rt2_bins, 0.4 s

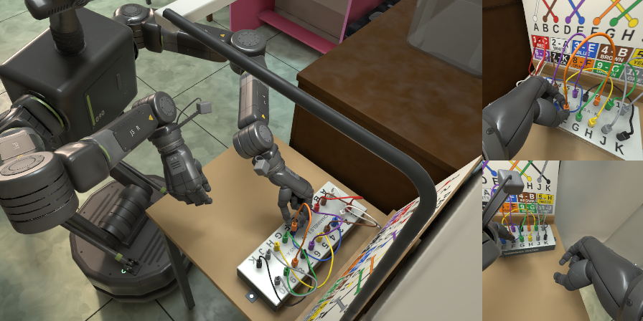R 452 -126 159, 31 20 -93, 54 -84 0, 8, tips 15 31 124, 15 63 125, 6 44 74, -10 40 67, -21 39 60. L 652 -78 89, 18 -49 -85, -94 -35 0, 0, tips 14 -37 124, 17 -58 126, 7 -45 63, -10 -43 56, -22 -41 51. Base. Camera 714 -543 900, -24 57 -79, 92 39 0

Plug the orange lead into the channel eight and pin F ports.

0 128 128 128 128 128 128 234 128 128 128 128 128 128 128 128 128 128 128 128 128 128 128 128 128 128 128 128 128 255 128 128 128 128 128 129 128 128 128 128 128 128 128 128 128 128 128 128
